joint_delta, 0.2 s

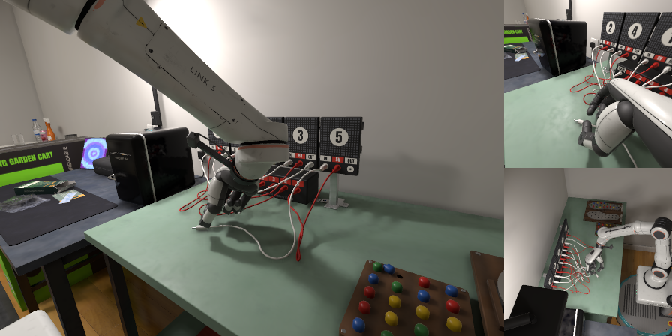R joints 19 10 120 -105 -73 124, 498 44 810, -29 42 -86, 82 57 0, 4, tips 25 48 154, 26 85 157, 9 62 105, -14 57 94, -30 55 85. Torso joints 328. Base. Camera 131 -386 1097, 77 58 -28, 59 -81 -6

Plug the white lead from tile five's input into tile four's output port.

R497500506509502493499t500501501i500499500m500500500r500500500l500500500 B500500500
